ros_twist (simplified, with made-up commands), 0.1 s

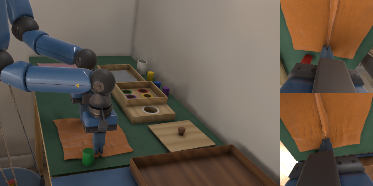R 368 -370 6, 0 0 -100, 100 5 0, 3. L 359 -170 6, 1 0 -100, -100 -4 -1, 3. Base. Camera 163 -1177 563, 34 85 -39, 94 -33 11

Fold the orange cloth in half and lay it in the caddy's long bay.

right_twist: {linear: {x: 0.000, y: 0.001, z: 0.047}, angular: {x: 0.00, y: 0.00, z: 0.00}}
right_gripper: {position: 0.005}
left_twist: {linear: {x: -0.001, y: -0.003, z: 0.052}, angular: {x: 0.00, y: 0.00, z: 0.00}}
left_gripper: {position: 0.005}
cmd_vel: {linear: {x: 0.000, y: 0.000}, angular: {z: 0.00}}
